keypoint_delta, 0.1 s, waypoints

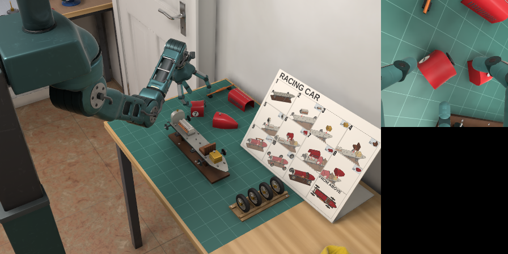R 4 913 1344, 42 91 0, 45 -21 -87, 86, tips 0 -51 152, 44 26 152, -44 26 152. Base. Camera 997, -1 62 78, 100 2 0

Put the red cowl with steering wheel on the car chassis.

R515528498498501506503500499t500500500i500500500m500500500 B500500500
